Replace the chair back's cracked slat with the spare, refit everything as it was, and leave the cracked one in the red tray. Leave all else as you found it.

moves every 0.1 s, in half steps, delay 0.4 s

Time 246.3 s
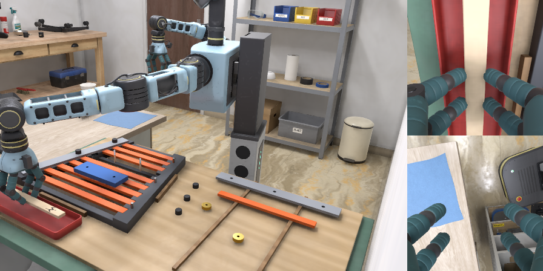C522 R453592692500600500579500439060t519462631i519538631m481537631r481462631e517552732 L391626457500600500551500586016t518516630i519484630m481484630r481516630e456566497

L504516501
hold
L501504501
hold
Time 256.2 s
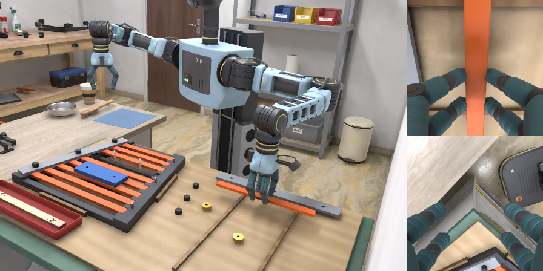C522 R406592613500600500597500526060t519462631i519538631m481537631r481462631e413552688 L547624467500600499449499414016t518517630i519485630m481485631r481517631e599568525

L358498572
L357498574
L357498574
L355498575
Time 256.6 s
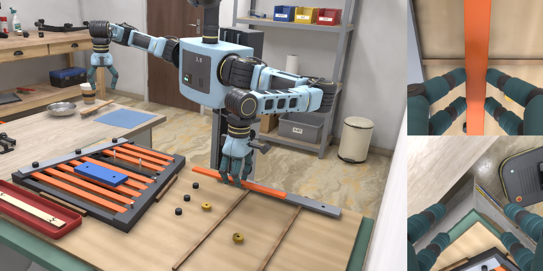C522 R406592613500600500597500526060t519462631i519538631m481537631r481462631e413551688 L527618476500600499449499414016t518517630i519485630m481485631r481517631e594568518

L355500572
L355500572
L355500572
L354498574e348484469
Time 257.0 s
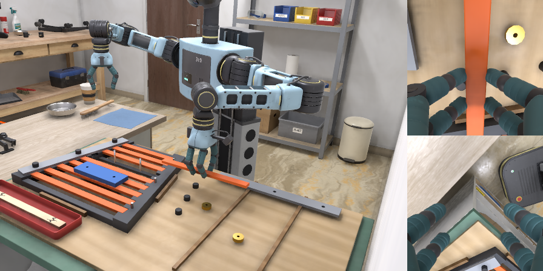C522 R406592613500600500597500526060t519462631i519538631m481537631r481462631e413551688 L504618488501600499449500414016t518517630i519485630m481485631r481517631e581565506

L354498574e347484482
L355498572e343482498
L359500571
L375508563
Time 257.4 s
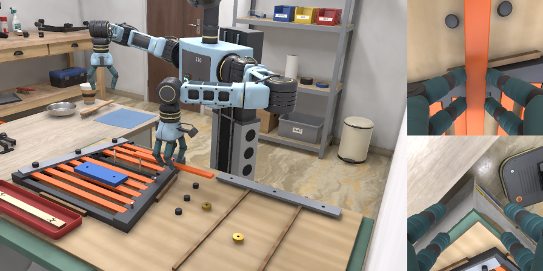C522 R406592613500600500597500526060t519462631i519538631m481537631r481462631e413551688 L480618499501600500449500414016t518517630i519485630m481485631r481517631e559562496

L398518553
L435526535
L468528517
L492524506
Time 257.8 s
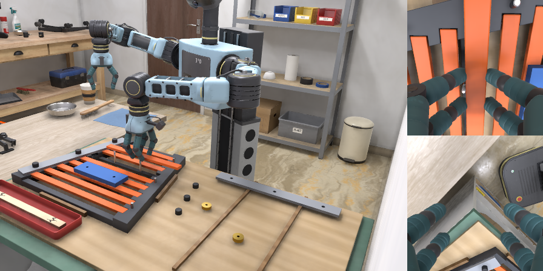C522 R406592613500600500597500526060t519462631i519538631m481537631r481462631e413552688 L457618510501600500449500414016t518517630i519485630m481485631r481517631e534560495

L500518500
L501510501
hold
hold
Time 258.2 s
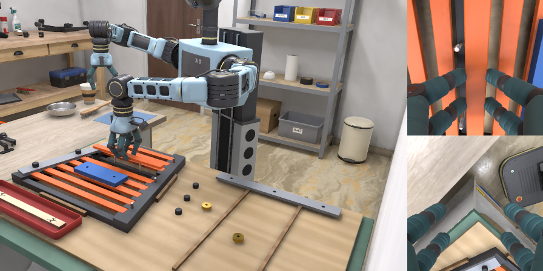C522 R406592613500600500597500526060t519462631i519538631m481537631r481462631e413552688 L446622516501600500449500414016t518517630i519485630m481485631r481517631e520561498

hold
hold
hold
hold
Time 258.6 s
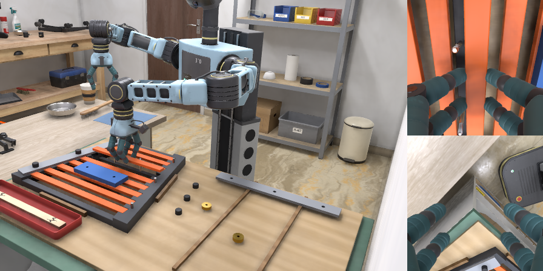C522 R406592613500600500597500526060t519462631i519538631m481537631r481462631e413552688 L446624516500600500449500414016t518517630i519485630m481485631r481517631e520562498

L503500500
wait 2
L503504497500498497500
L504510496498498496500
L503516497497498494500
L501518499
L501516501
L501514501
L503510503
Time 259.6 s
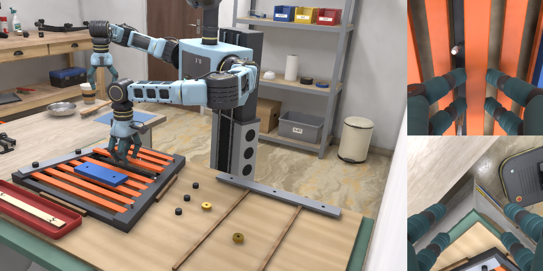C522 R406592613500600500597500526060t519462631i519538631m481537631r481462631e413552688 L446625516501600500449500414016t518517630i519485630m481485631r481517631e519562498

L504508504
L504506504
L503504503
L499502504
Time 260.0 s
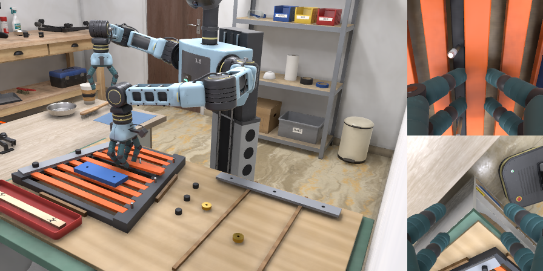C522 R406592613500600500597500526060t519462631i519538631m481537631r481462631e413552688 L446628515503600499450500413016t518517630i519485630m481485631r481517631e518563498

L493500507
L490500507
L490498507
L493498504
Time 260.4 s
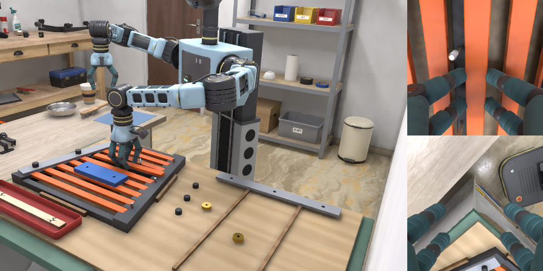C522 R406592613500600500597500526060t519462631i519538631m481537631r481462631e413552688 L446629516503600498450500414016t518517630i519485630m481485631r481517631e518564498

hold
hold
L501500501
hold
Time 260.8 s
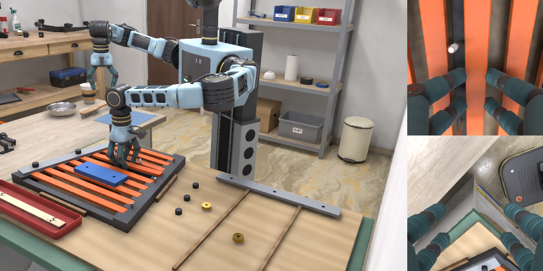C522 R406592613500600500597500526060t519462631i519538631m481537631r481462631e413552688 L444629517503600498450500414016t518517630i519485630m481485631r481517631e516564499

hold
L497498503
L494498503
L493498504
L493498504
L497500503
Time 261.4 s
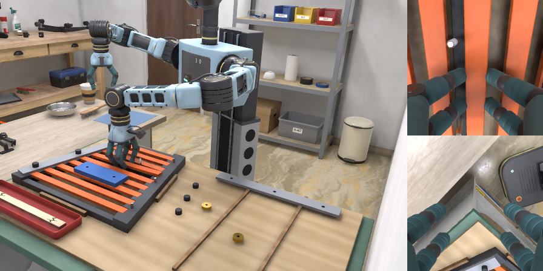C522 R406592613500600500597500526060t519462631i519538631m481537631r481462631e413552688 L444630517503600498450500414016t518517630i519485630m481485631r481517631e516564499

L499502501500500503500
L501502501
L504502501502500504500
L504502501
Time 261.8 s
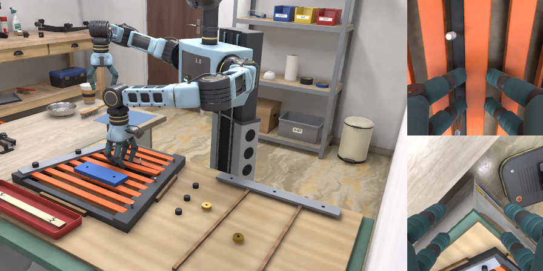C522 R406592613500600500597500526060t519462631i519538631m481537631r481462631e413552688 L442629518503600498450500414016t518517630i519485630m481485631r481517631e514564500

L504504498503500503500
hold
L504502498503500503500
hold
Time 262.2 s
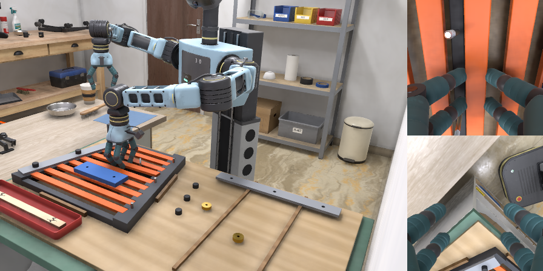C522 R406592613500600500597500526060t519462631i519538631m481537631r481462631e413552688 L442630518501600499450500414016t518517630i519485630m481485631r481517631e515564499

hold
hold
Lt500502500i500507497m500508496r500492497
L503500500t500503500i500494500m500494500r500506500
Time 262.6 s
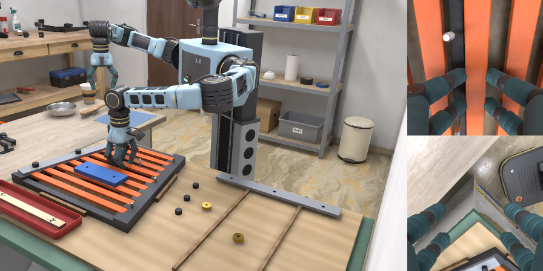C522 R406592613500600500597500526060t519462631i519538631m481537631r481462631e413552688 L443631518500600500450500414016t518517630i519485630m481485631r481517631e516565499

Lt500504500i500495499m500495499
Lm500495499r500505499
Lt500500499i500495499m500494499r500505499
Lt500499500i500494500m500494501r500505500
hold
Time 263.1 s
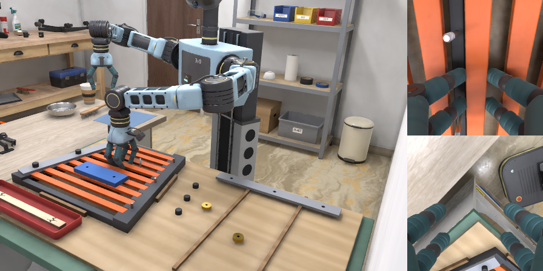C522 R406592613500600500597500526060t519462631i519538631m481537631r481462631e413552688 L443631518500600501450500414019t518519630i519484630m481484630r481518631e517565499

Lt500498501i500502501m500502501r500498501
Lt500498501i500504501m500504501r500496501
Lt500499501
Li500502502m500503502r500499502
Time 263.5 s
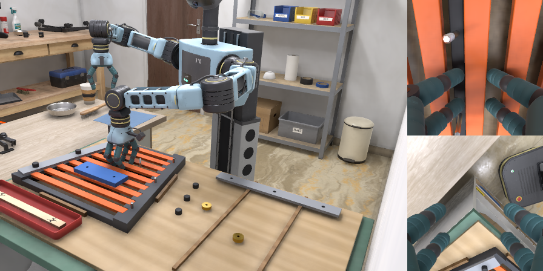C522 R406592613500600500597500526060t519462631i519538631m481537631r481462631e413552688 L443631518500600501450500414023t518519629i519480629m481480629r481520629e517565499

Lt500500499i500500502m500501502r500502502
Lt500500498i500499501m500500501r500503501
Li500498501m500498500r500504501
Lt500502499i500494500m500497500r500507500
Lt500503501i500493500m500496500
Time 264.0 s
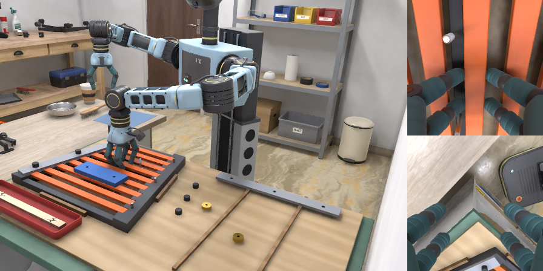C522 R406592613500600500597500526060t519462631i519538631m481537631r481462631e413552688 L443631518500600501450500414020t518518631i519482631m481482631r481518631e517565499

Lt500503502m500495501
Li500492500r500508500
Lt500502503i500491501m500494501r500509501
Lt500502503i500490502m500493501r500510502
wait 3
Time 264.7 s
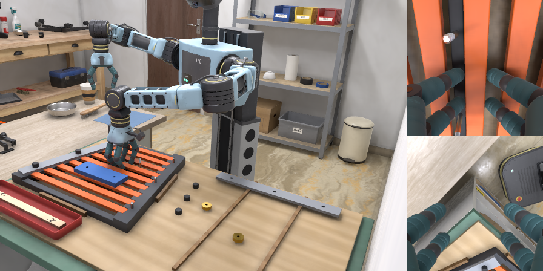C522 R406592613500600500597500526060t519462631i519538631m481537631r481462631e413552688 L443630518500600501450500414023t518520630i519481630m481481632r481520630e517565499

hold
L503482500
L507460498
L522440485t500500497i500500501m500501500r500500501
L544432470i500504500
L573444448t500499498m500504499
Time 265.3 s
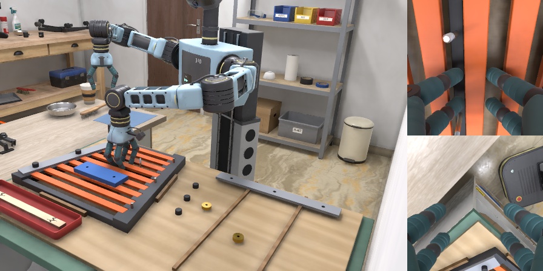C522 R406592613500600500597500526060t519462631i519538631m481537631r481462631e413552688 L443630518500600500450500414023t518519633i519480630m481480632r481520630e517565499

L598462430499498499500t500501500m500501499r500497499
L612474419t500501501
L616482417e617498489
L600488429e596496497
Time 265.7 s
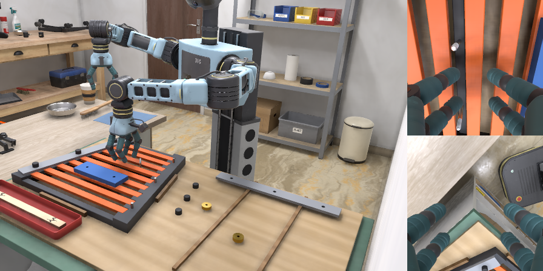C522 R406592613500600500597500526060t519462631i519538631m481537631r481462631e413552688 L447621515499600501450500414026t518520630i519477632m481479632r481523632e520562497

L575492447
L546496469
hold
hold
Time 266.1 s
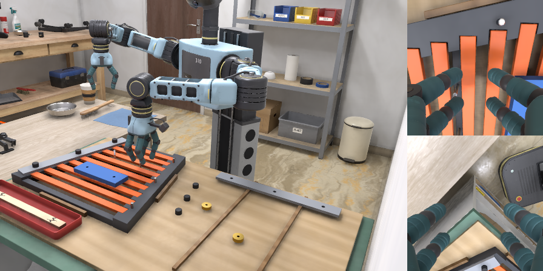C522 R406592613500600500597500526060t519462631i519538631m481537631r481462631e413552688 L464617502499600500450500413026t518521631i519479631m481479631r481521631e538561494

hold
hold
L527498498t500506500i500494500m500494500r500506500
L556500495t500513500i500487500m500487500r500513500
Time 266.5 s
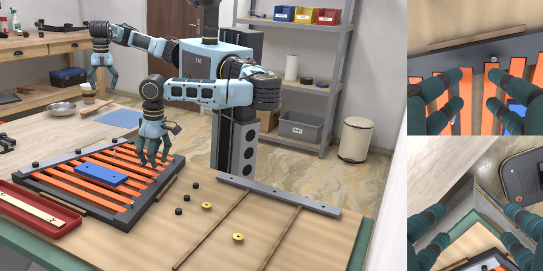C522 R406592613500600500597500526060t519462631i519538631m481537631r481462631e413552688 L471616496500600500450500413026t518521631i519479631m481479631r481521631e548560494

L599500491500502500500
L633500487
L654500485
L664502486
L667502486
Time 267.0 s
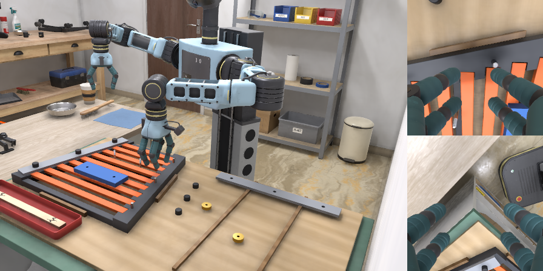C522 R406592613500600500597500526060t519462631i519538631m481537631r481462631e413552688 L475616496500600500450500413036t518526631i519475632m481475631r481525631e552561495

L668502485
L668502485e621530614
L668502485e607528623
L667504486500502497500e592526627
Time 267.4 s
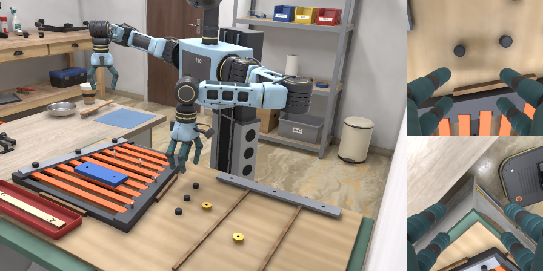C522 R406592613500600500597500526060t519462631i519538631m481537631r481462631e413552688 L497616493499600500450499414051t518534631i519467631m481467631r481533631e574564502

L667506486e572520625
L665514485e558518623
L655526487e543514612
L617544492
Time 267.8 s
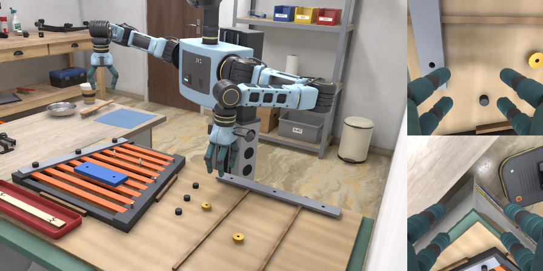C522 R406592613500600500597500526060t519462631i519538631m481537631r481462631e413552688 L525617490499600500450499414051t518534631i519466631m481467631r481533631e596569520

L576554495
L540544499
hold
hold
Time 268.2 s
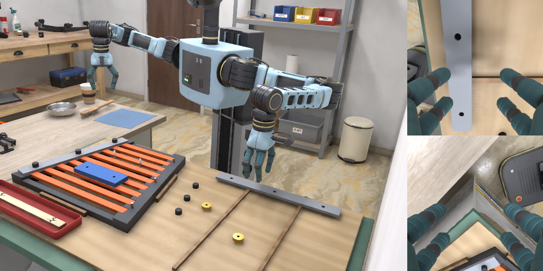C522 R406592613500600500597500526060t519462631i519538631m481537631r481462631e413552688 L554620487499600500449499414051t518534631i519466631m481467631r481533631e607572544

hold
hold
hold
hold
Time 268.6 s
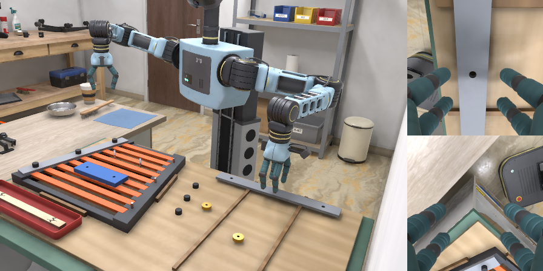C522 R406592613500600500597500526060t519462631i519538631m481537631r481462631e413552688 L561627487500600500449500414051t518534631i519466631m481466631r481533631e608572547

L499500501
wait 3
L500510506
L500522508
L500530508
L500528506
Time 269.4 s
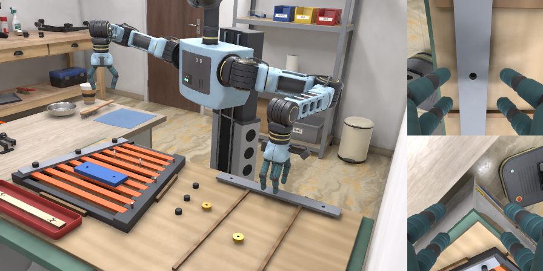C522 R406592613500600500597500526060t519462631i519538631m481537631r481462631e413552688 L560627487500600500449500414051t518534631i519466631m481466631r481533631e608572547

L500522503e499504499
L500516503e499506499
Le499504499
L501504501
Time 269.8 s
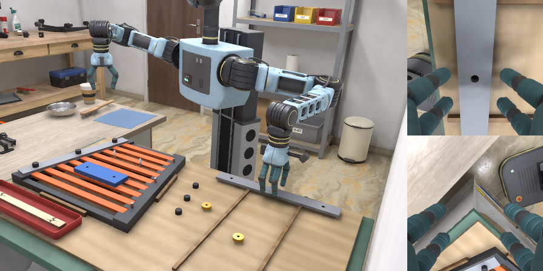C522 R406592613500600500597500526060t519462631i519538631m481537631r481462631e413552688 L560630488500600500449500414051t518534631i519466631m481466631r481533631e608572547

hold
L501500501
hold
hold
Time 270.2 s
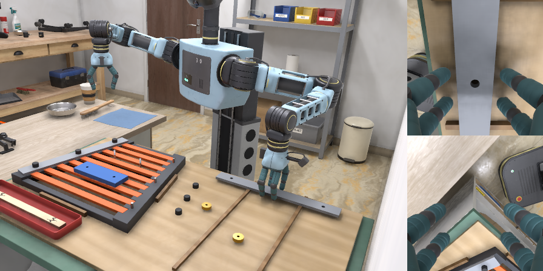C522 R406592613500600500597500526060t519462631i519538631m481537631r481462631e413552688 L560633488500600500449500414051t518534631i519466631m481466631r481533631e608572547

L501500501t500489500i500511500m500510500r500490500
Lt500495499i500507499m500507499r500493499
L503500503t500496500i500504500m500504500r500496500
L503498503t500496500i500505500m500505500r500495500
Lt500495499i500508498m500507499r500493499
L501494501t500489497i500518495m500517496r500483496
L501482501t500484494i500526490m500525491r500476491
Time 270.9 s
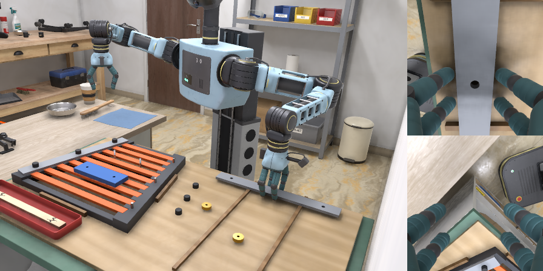C522 R406592613500600500597500526060t519462631i519538631m481537631r481462631e413552688 L560633488500600500449500414039t518527631i519472632m481472631r481528631e608572547

L499468501500502500500t500484495i500525491
L492444503500514500500e500498497
L477428504500526500500t500486496r500477492e495496482
L445428503500540500500e487494455
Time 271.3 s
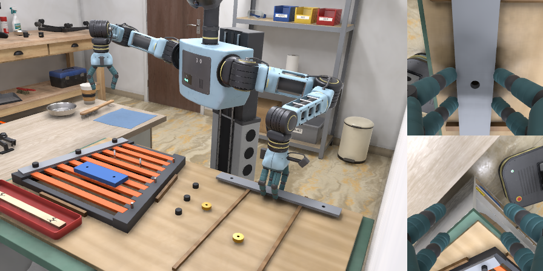C522 R406592613500600500597500526060t519462631i519538631m481537631r481462631e413552688 L561633488500600500449500414036t518526631i519474631m481474631r481526631e608572547

L411442504500548500500e479496431
L384462504500554500500e466494408
L371480505500556500500
L366490506500556500500
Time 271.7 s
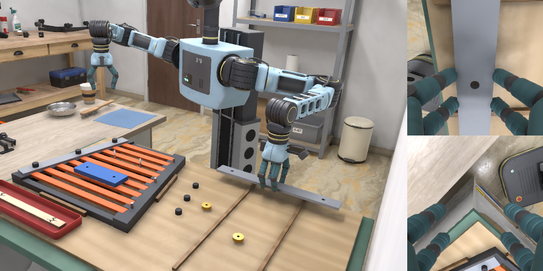C522 R406592613500600500597500526060t519462631i519538631m481537631r481462631e413552688 L559626488500600500444500417034t518525630i519475631m481475631r481525630e608572547

L364496507500556500500
L364496507500556500500
L364498507501556501500
L362496507500556503500
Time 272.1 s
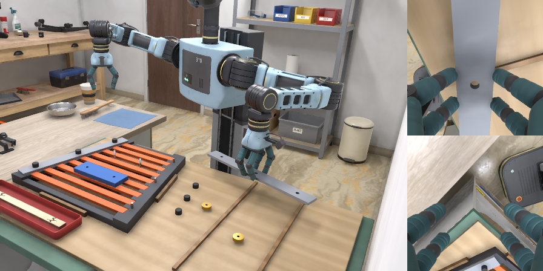C522 R406592613500600500597500526060t519462631i519538631m481537631r481462631e413551688 L543618488501600500422500437034t518525630i519475631m481475631r481525630e604571533

L362496507500556503500
L363496509500556503500
L364498507500556503500
L363498506500556503500
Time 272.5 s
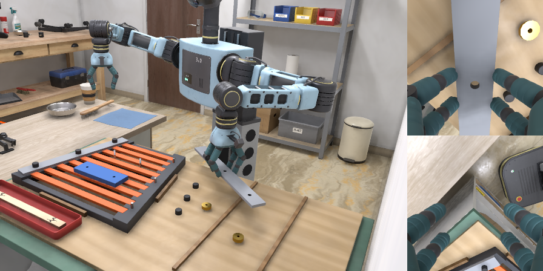C522 R406592613500600500597500526060t519462631i519538631m481537631r481462631e413551688 L520618489501600500406501465034t518525630i519475631m481475631r481525630e591567515

L366498506499554501500
L381506507499550501500
L403516504499542501500
L439522503500528503500e437496491
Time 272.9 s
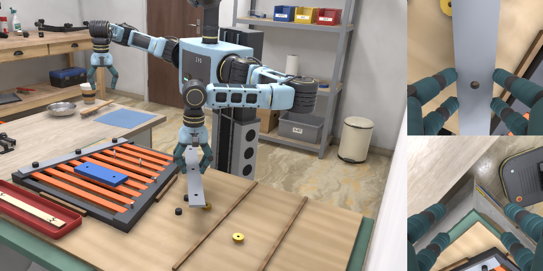C522 R406592613500600500597500526060t519462631i519538631m481537631r481462631e413551688 L498617489501600500400501496034t518525630i519475631m481475631r481525630e573564501

L470524502
L492520500
L500514500
L501508499499500501500
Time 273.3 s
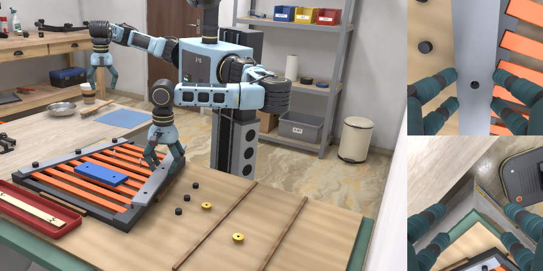C522 R406592613500600500597500526060t519462631i519538631m481537631r481462631e413551688 L477618490501600500403501525034t518525630i519475631m481475631r481525630e553562495

hold
hold
L501498501
hold
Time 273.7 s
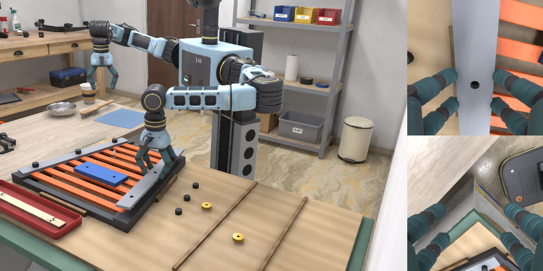C522 R406592613500600500597500526060t519462631i519538631m481537631r481462631e413552688 L473622490500600500405500531034t518525630i519475631m481475631r481525630e550562494

hold
L501502501
L503504500
L503508500
L503508500
L503508503
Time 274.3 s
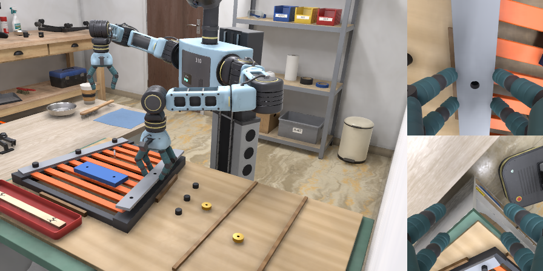C522 R406592613500600500597500526060t519462631i519538631m481537631r481462631e413552688 L473623490500600500405500531034t518525630i519475631m481475631r481525630e550562494

L503506503
hold
hold
hold
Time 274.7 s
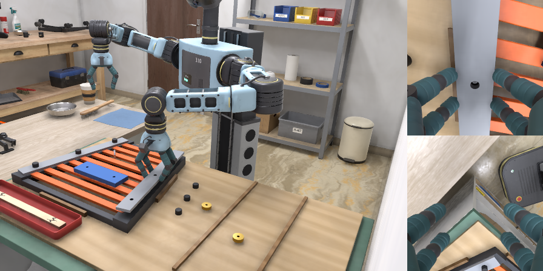C522 R406592613500600500597500526060t519462631i519538631m481537631r481462631e413552688 L474624490500600500405500531034t518525630i519475631m481475631r481525630e550563494

L501506501
L501512501
L501514501
L501512501
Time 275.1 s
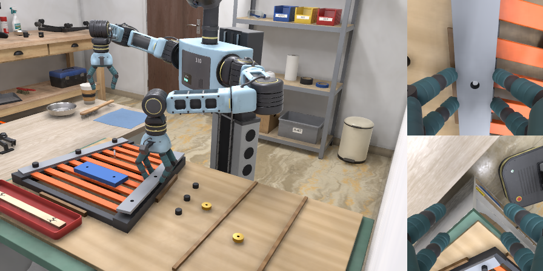C522 R406592613500600500597500526060t519462631i519538631m481537631r481462631e413552688 L474625490500600500405500531034t518525630i519475631m481475631r481525630e550563494

hold
L500504503
hold
hold
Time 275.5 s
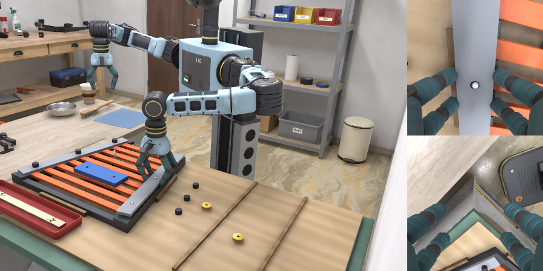C522 R406592613500600500597500526060t519462631i519538631m481537631r481462631e413552688 L474627490500600500405500531034t518525630i519475631m481475631r481525630e550563494

hold
L501502501t500493499i500513497m500513497r500488497
Lt500501500i500501500m500499500r500500501
Lt500502500i500498500m500498500r500502500
L501498501t500504500i500496500m500496500r500504500
L500478500
L504456501500494500500
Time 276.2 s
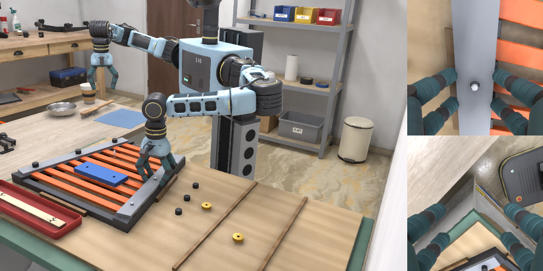C522 R406592613500600500597500526060t519462631i519538631m481537631r481462631e413552688 L474628490500600500405500531035t518525630i519474631m481474631r481525631e550564494

L519446506500466500500t500502501r500502500
L541452514500432500500i500499500m500499500r500502500
L563466521500400500500t500502501
L579482524500382500500t500501500m500499500
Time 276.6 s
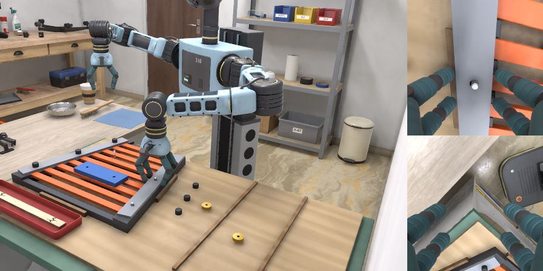C522 R406592613500600500597500526060t519462631i519538631m481537631r481462631e413552688 L473626490500600500405500531042t518528630i519470631m481470631r481529631e550564494

L587494527500374500500
L589508528500370500500
L580528526501370499500
L567546522501374499500
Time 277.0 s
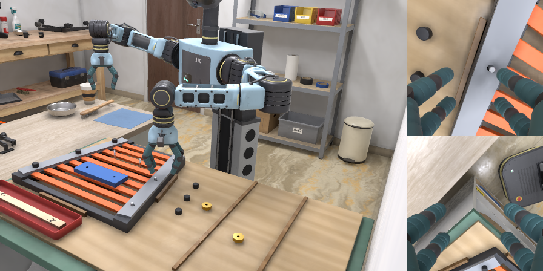C522 R406592613500600500597500526060t519462631i519538631m481537631r481462631e413552688 L480619492500600500400500492045t518530631i519470631m481470631r481530631e556562495

L546550516501394499500
L526544511501422499500
L511528505500452500500
hold
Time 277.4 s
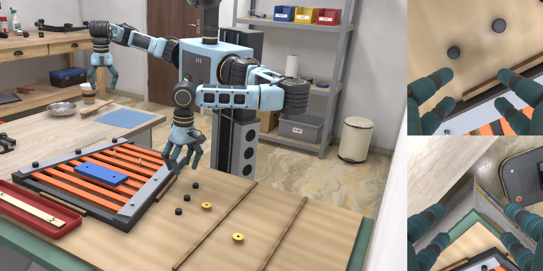C522 R406592613500600500597500526060t519462631i519538631m481537631r481462631e413552688 L494621496499600499431499428045t518531631i519469631m481469631r481530631e569564500

L501504501
hold
hold
hold
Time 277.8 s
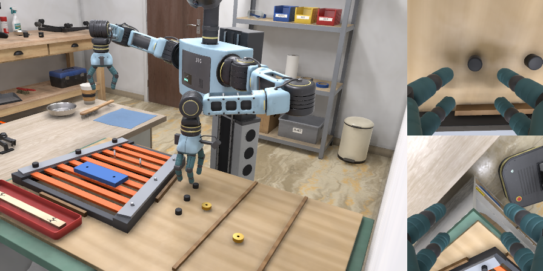C522 R406592613500600500597500526060t519462631i519538631m481537631r481462631e413552688 L498628497500600500469500405045t518531631i519469631m481469631r481530631e574565502

L503502500t500495500i500505500m500505500r500495500
L503506500
L503508500t500495500i500505500m500505500
L503508500t500495500i500506500m500505500r500495500
L501508501t500498500i500502500m500502500r500498500
L501508501t500496499i500508498m500508498r500493499
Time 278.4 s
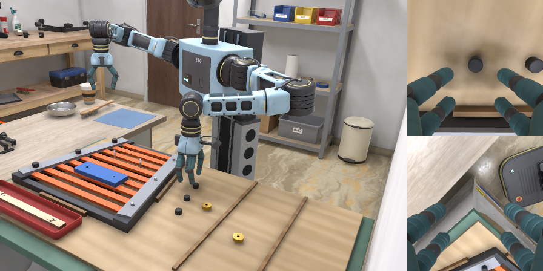C522 R406592613500600500597500526060t519462631i519538631m481537631r481462631e413552688 L498628497500600499470499405042t518529631i519471631m481471631r481529631e574565502

L501508501t500498500i500502500m500502500r500498500
L501510501t500494499i500510498m500509498r500492498
L501514501t500501500i500500501m500499500r500501500
L501520501500502500500t500501501i500498501m500499501r500501501
